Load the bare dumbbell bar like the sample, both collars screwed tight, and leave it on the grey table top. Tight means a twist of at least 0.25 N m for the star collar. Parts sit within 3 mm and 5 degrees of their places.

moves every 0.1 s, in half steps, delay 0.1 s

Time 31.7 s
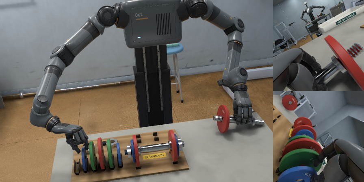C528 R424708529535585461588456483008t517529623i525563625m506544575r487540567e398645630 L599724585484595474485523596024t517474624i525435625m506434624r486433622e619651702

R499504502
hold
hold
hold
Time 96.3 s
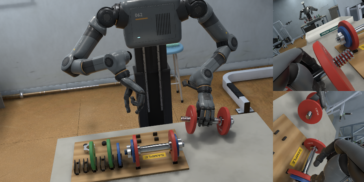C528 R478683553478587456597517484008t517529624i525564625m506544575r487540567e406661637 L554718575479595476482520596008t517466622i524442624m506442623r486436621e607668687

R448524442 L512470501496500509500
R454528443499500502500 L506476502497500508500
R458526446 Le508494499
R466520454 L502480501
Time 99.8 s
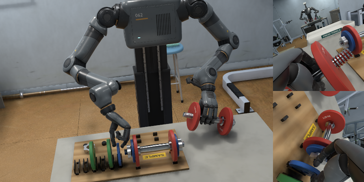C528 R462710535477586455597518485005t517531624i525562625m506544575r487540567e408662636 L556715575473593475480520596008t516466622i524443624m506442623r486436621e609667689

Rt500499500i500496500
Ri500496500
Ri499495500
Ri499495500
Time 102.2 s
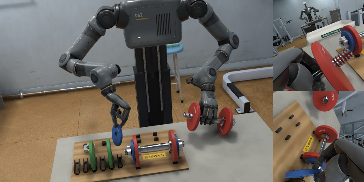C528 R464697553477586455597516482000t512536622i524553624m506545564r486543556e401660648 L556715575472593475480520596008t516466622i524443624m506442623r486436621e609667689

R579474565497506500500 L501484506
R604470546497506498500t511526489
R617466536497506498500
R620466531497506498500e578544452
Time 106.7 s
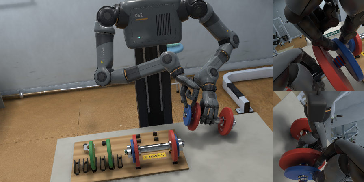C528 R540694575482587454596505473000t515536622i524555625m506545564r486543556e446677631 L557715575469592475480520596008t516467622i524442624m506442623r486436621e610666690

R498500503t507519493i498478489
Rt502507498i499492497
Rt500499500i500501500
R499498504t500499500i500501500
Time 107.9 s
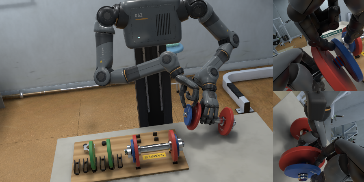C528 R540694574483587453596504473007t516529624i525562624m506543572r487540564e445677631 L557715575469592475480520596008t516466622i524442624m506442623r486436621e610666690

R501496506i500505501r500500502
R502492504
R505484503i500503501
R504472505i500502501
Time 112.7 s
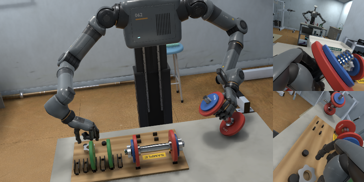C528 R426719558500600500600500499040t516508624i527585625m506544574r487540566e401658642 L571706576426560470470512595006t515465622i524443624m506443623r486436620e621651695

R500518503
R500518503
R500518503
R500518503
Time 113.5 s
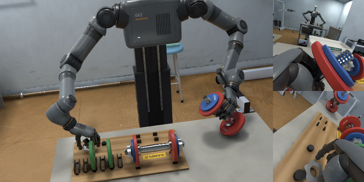C528 R426727559500600500600500499041t516507624i527585625m506544574r487540566e404661641 L571706576426560470470512595006t515465622i524443624m506443623r486436620e621651695

hold
hold
Rt500505500i499495500
R499500502t500511500i499489500
Rt500511500i499489500
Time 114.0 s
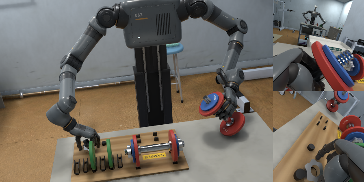C528 R426728558500600500600500499039t516508624i527584625m506544574r487540566e404661641 L571706576426560470470512595006t515465622i524443624m506443623r486436620e621651695

Rt501509500i499488500
Rt500503500i499495500
R500500503t501506499i499490498m500500499r500500499
Rt502518496i499480494m500500497r500500497
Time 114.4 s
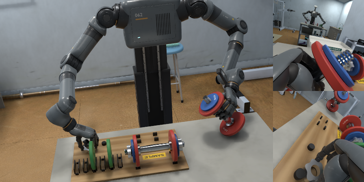C528 R426728558500600500600500499026t516516624i526574626m506544574r487540566e404661641 L571706576426560470470512595006t515465622i524443624m506443623r486436620e621651695

Rt503528493i498472490 L503496502
R499490502m500500497r500500497
R500478503500502500500t504531492i497470490m500500497r500500497
R508468506499506504500t506531492i498470489m500500497r500500497
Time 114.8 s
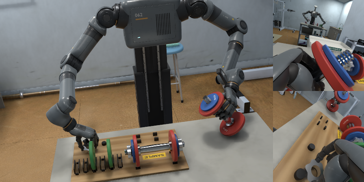C528 R426728559500600500600500499024t514517623i526571625m506544571r487540563e404661641 L571706576426560469470512595006t515465622i524443624m506443623r486437620e621651695

R520460509501512508500m500500497r500500497
R538440515504522515500
R556422518503530520500m500500497r500501497
R578422521501534520500
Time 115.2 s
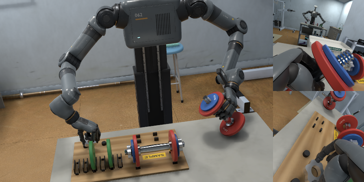C528 R431717560492600503599509487024t514517623i526571625m506544567r487540559e400659648 L571706576426560469470512595006t515465622i524443624m506443623r486437620e621651695

R592428518497536518500
R602434518492536511500t508531492m500501498r500501499
R606438516488536506500 Lt504477491m500504499r500503499
R605440518487534501500e527528500
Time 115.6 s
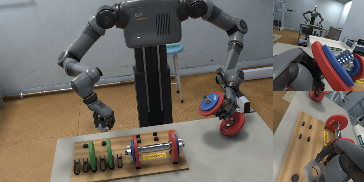C528 R448704564481598503592519465024t514517623i526571625m506544565r487541557e400660650 L571706576426560469470512595006t515465622i524443624m506443623r486437620e621651695

R605438518485532497500e535534495
R605438518484528491500
R603438517483526486500
R602442518482524480500
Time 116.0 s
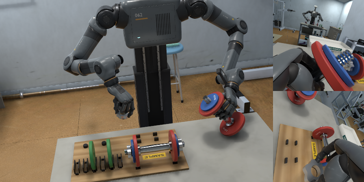C528 R470691567483598497581512443024t515517624i526571625m506545564r487542557e406666649 L571706576426560469470512595006t515465622i524443624m506444623r486437620e621651695

R602444518483520476500
R604452515486516471500
R607460512489512468500
R608468510491506464500
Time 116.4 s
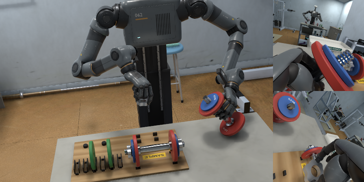C528 R493680570499599487571492430024t515517624i526571625m506545564r487542557e417673648 L571706576426560469470512595006t515465622i524443624m506444623r486437620e621651695

R611472509493502461500e566530510
R612476508499498460500e567526508
R610478507502494460500e564520503
R601484505505490462500
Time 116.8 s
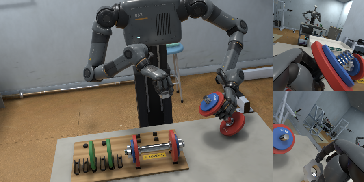C528 R518674572525595483564470429024t515517624i526571625m506545564r487542557e431679648 L571706576426560469470512595006t515465622i524443624m506444623r486437620e621651695

R591496506508488464500
R580510505512488469500
R568522504513488475500
R558530504512486479500
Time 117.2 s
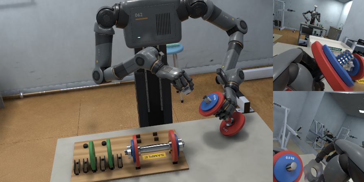C528 R539673573549586491560459432025t515517624i526571625m506545564r487542557e441681648 L571706576426560469470512595006t515465622i524443624m506444623r486437620e621651695

R549532503511488481500
R536524501508490486500
R523516502507494490500e496496485
R510506502
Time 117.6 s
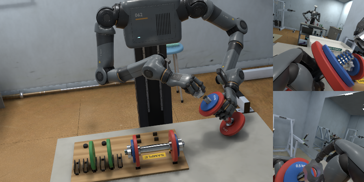C528 R551679573561579503561456434025t515517624i526571625m506545564r487542557e445681646 L571706576426560469470512595006t515465622i524443624m506444623r486437620e621651695

R500502503
hold
Lt506477491m500504497
hold
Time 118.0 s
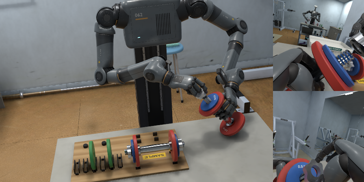C528 R552680574562578505560456433025t515517624i526571625m506545564r487542557e444681644 L571706576426560469470512595006t515465622i524443624m506444623r486437620e621651695

R502504501500498497500
R506510502501498496500
R508512503502498494500
R509514504
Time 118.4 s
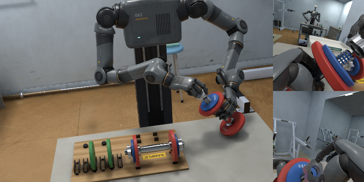C528 R553681574564577506560455434025t515517624i526571625m506545564r487542557e444681644 L571706576426560470470512595005t515465622i524443624m506444623r486437620e621651695

R509512501504502498500e503502502
R508510503507508500500e507502505
R503506502514518500500e511504512
R502506501523528502500e518508523 L504494505
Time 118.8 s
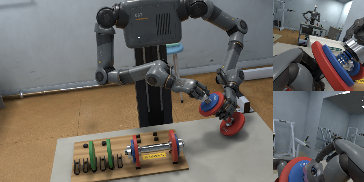C528 R555684574565576507557457430025t516517624i526571625m506545564r487542557e444681645 L571706576426560469470512595006t515465622i524443624m506444623r486437620e621651695

R503506502528536502500e525508527
R503506502529538504500e527506524
R503506502530540502500e526504518
R502506501530540502500e525504510
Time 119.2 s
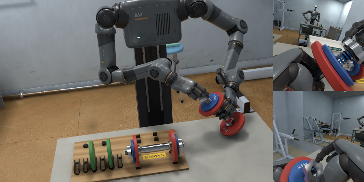C528 R554684574565575506538475411025t515517624i526571625m506545564r487542557e449682649 L571706576426560470470512595005t515465622i524443624m506444623r486437620e621651695

R502506504530540502500e522502501
R503504502530540502500e519498491
R503506502532538503500t507531492r500501500e518496481
R503506502532538503500e517494475
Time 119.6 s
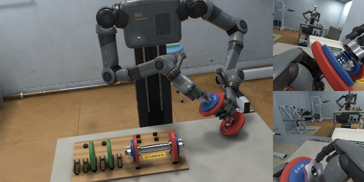C528 R554684574566575505511497401024t515517623i526571625m506545564r487542557e453683649 L571706576426560470470512595005t515465622i524443624m506444623r486437620e621651695

R502506504529540504500e519492469
R502506504529540504500e520490465
R503506502531540505500e520488461
R503506502531540505500e523484457
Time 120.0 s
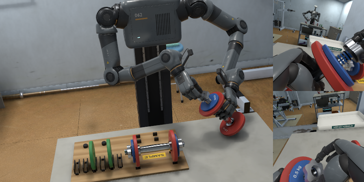C528 R554684575566575503483519403024t515517624i526571625m506545564r486543557e456681643 L571706576426560470470512595005t515465622i524443624m506443623r486437620e621651695

R503506502531540505500e524482458
R503506502531538505500e524482458
R502506504531538505500e523480457
R500506503527534504500e519480459
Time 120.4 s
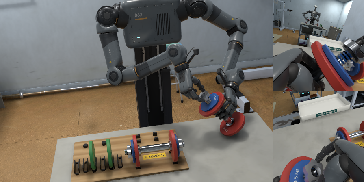C528 R554684575565576503457539418025t515517624i526571625m506545564r486543557e461678634 L571706576426560470470512595005t515465622i524443624m506443623r486437620e621651695

R500502500519524504500e511484471
R497500500510514502500t508531492e505488479
R497498500e495492482
R494498501e492492484
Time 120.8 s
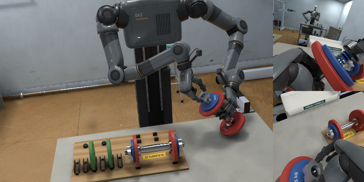C528 R554684575565576502446548431025t515517624i526571625m506545564r486543557e463675628 L571706576426560470470512595005t515465622i524443624m506444623r486437620e621651695

hold
R496496499
hold
hold
R497498500t504516497i499484496e497496490
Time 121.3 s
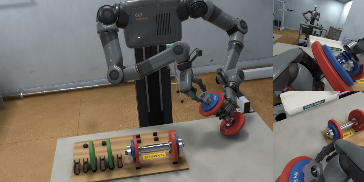C528 R554684575564577502446548431025t516517624i526571625m506545564r486543557e462674626 L571706576426560470470512595005t515465622i524443624m506444623r486437620e621651695

Rt500499500i500499500e492492484
Ri500501500
R498496503t500499500i500502500e492490484
R501496506500500503500t501500500i500502500e492488480
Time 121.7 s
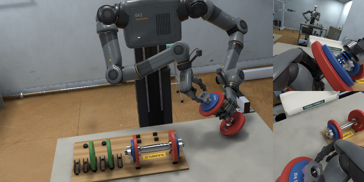C528 R554684575564577502445548431029t515514624i526572625m506545564r486543557e461673625 L571706576426560470470512595005t515465622i524443624m506444623r486437620e621651695

R503496507t501499500i500502500e494488481
R504496508502498501500t501494500i501509500m500499504r500499504e496490485
R506496509t501490500i502516500m500499507r500498506e496492485
R506496509502498501500t501488500i502519499m500499507r500498507e499490484
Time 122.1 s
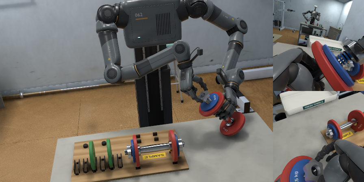C528 R555683576563577503445547431035t516510624i526579625m506544566r487542559e460670621 L571706576426560470470512595005t515465622i524443624m506444623r486437620e621651695

R506494509t500492500i501510500m500500506r500499505e499490484
R506494509i500502500m500500504r500500504e501492491
R505496511502498501500t500499500r500500502
R506494509
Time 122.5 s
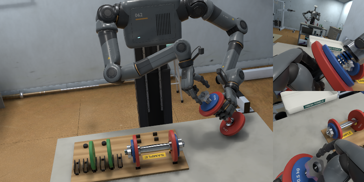C528 R556682577563578504445548431051t517500624i528592625m506543574r487541566e459669618 L571706576426560470470512595005t515465622i524443624m506444623r486437620e621651695

R505496511500496500500m500500501
R491506523491488499500
R476516534481478499500
R473516542478472497500
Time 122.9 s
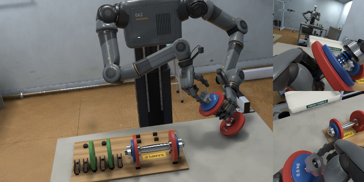C528 R555683581563578505450545426051t517501624i528593625m506543575r487540566e458669618 L571706576426560470470512595005t515465622i524443624m506444623r486437620e621651695

R481512545478470497500i500497500
R492506543477470498500
R501500537477470498500i500496500
R508492530477470498500i499495500e469488488
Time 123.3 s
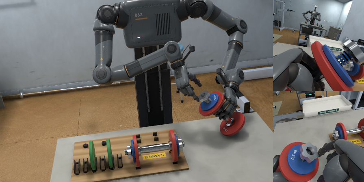C528 R551686589562578505468531410052t517501624i528594625m506543575r487540566e446670620 L571706577426560469470512595005t515465622i524443624m506444623r486437620e621651696

R514488522478470497500e477484481
R520484509476470496500e482482480
R523484499475472497500e487480481
R521484488480476498500e492478477
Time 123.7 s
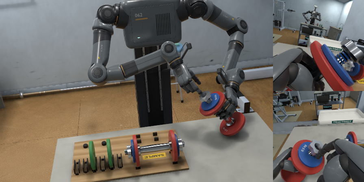C528 R555683593563578505490515402048t517501624i527586625m506543575r487540566e440668618 L572706576426560469470512595005t516464622i524443624m506444623r486437620e622651695

R519488479484480498500i500505501 L499496504
R516490470491488499500i501507500
R511494464i501508500
R505500462i501508499
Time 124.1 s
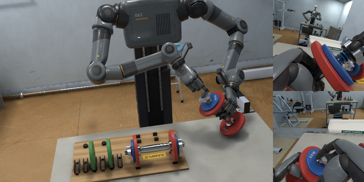C528 R559681589563578506502506400048t517501624i527586626m506543575r487540566e439664613 L571706576426560470470512595005t516464622i524443624m506444623r486437620e621651695

R495508462i501508499 Lt504478491m500504498
R484514467i501507499
R478520472
R472524480
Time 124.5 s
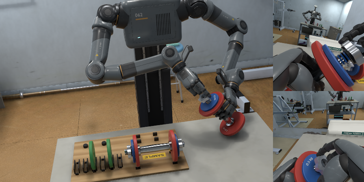C528 R558682582563578506503505400052t517501624i528595625m506543575r487540566e439662612 L571706576426560470470512595005t515465622i524443624m506444623r486437620e621651695

R468526490i500499500e470498508
R469526503i500497500e469500513
R472524512i499495501e473504518
R475520522i499495501e476506520
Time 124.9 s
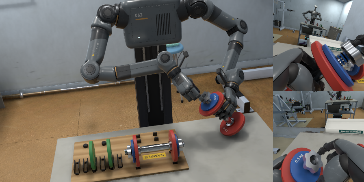C528 R552688580563578506502506400053t517501624i528597624m506543575r487540566e433662614 L571706576426560470470512595005t515465622i524443624m506444623r486437620e621651695

R482514529i499494501
R490506532i499494501
R497500535i499494500
R506494536i499494500
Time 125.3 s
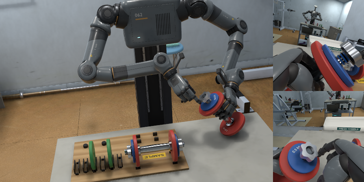C528 R548690585563578505501506400051t517501624i528594625m506543575r487540566e429664618 L571706577426560470470512595005t515465622i524443624m506444623r486437620e621651695

R516486533
R525480527
R528476520e529502486 L505494503
R532474510e533498481
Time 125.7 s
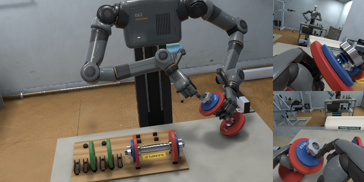C528 R551688592563578506501506400048t517501624i527587625m506543575r487540566e431666620 L571706576426560470470512595005t515464621i524443624m506444623r486437620e621651695

R533474499i500503500
R531476487i500505500
R528480478i501507500
R519488469i501508500
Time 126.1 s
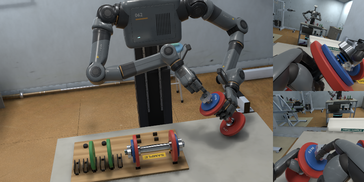C528 R558683591563578506502506400047t517501624i527585625m506543575r487540566e438666616 L571706576426560470470511595005t515464621i524443624m506444623r486437620e622651695

R511494464i501509499
R500502461i501509499
R490510461499502502500i501509499e492488490 L502494504
R483516468
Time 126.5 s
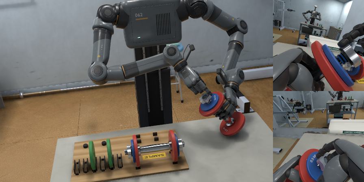C528 R560682584563578506502505400051t517501624i528593625m506543575r487540566e441664613 L571706576426560470470512595005t515464622i524443624m506444623r486437620e621651695

R478520475i500504499
R473524483i500501500
R470526494i500498500
R469524503i500496501
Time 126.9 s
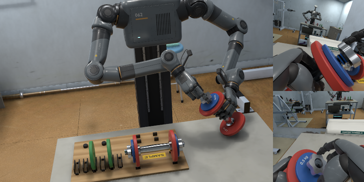C528 R556687580562578505502505400054t517501624i528598624m506543575r487540566e437663614 L571706576426560470470512595005t515464621i524443624m506444623r486437620e621651695

R471522514i499495501
R478518524i499494501
R485512531i499494501
R491504533e488504511
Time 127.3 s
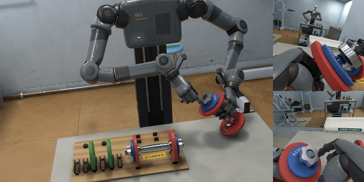C528 R550691583563578505501505400051t517501624i528592625m506543575r487540566e431665618 L571706576426560470470512595005t515464621i524443624m506444623r486437620e621651695

R497498535i500499500
R509492536 L505494503498500499500
R516486533
R525480527
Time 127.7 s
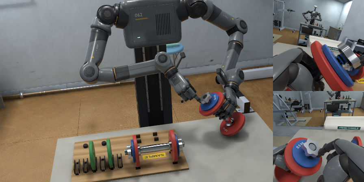C528 R550691589562578505501506400051t517501624i528592625m506543575r487540566e430666620 L571706577426560469470512595005t515464621i524443624m506444623r486437620e621651695

R531476519
R534474507
R532474496e532494479
R530478485i500505499
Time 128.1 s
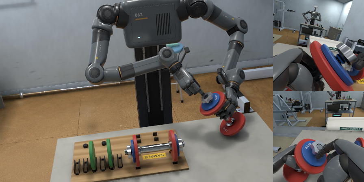C528 R556687593562578505501506400048t517501624i527586626m506543575r487540566e436668620 L572706576426560469470512595004t515464621i524443624m506444623r486437620e622651695

R526482477i501507499
R517488468i501509499 L499496504
R508494464i501511499
R501500474i501512499
